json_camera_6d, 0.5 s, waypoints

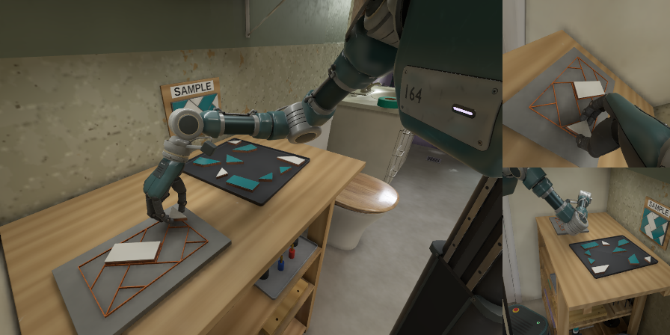R -191 113 571, 10 83 55, -66 47 -59, 22, tips 15 28 124, 24 65 125, 6 65 125, -10 42 56, -22 42 51. Base. Camera 424, -1 -87 -49
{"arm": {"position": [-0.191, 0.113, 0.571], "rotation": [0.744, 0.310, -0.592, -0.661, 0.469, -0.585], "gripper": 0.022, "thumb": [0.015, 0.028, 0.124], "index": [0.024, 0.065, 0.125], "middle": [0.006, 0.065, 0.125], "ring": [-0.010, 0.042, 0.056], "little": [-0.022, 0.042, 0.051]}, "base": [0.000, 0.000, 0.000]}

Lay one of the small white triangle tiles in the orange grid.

{"arm": {"position": [-0.193, 0.124, 0.576], "rotation": [0.738, 0.312, -0.598, -0.668, 0.467, -0.580], "gripper": 0.007, "thumb": [0.016, 0.039, 0.122], "index": [0.023, 0.059, 0.124], "middle": [0.006, 0.059, 0.123], "ring": [-0.011, 0.042, 0.056], "little": [-0.021, 0.041, 0.052]}, "base": [0.000, 0.000, 0.000]}
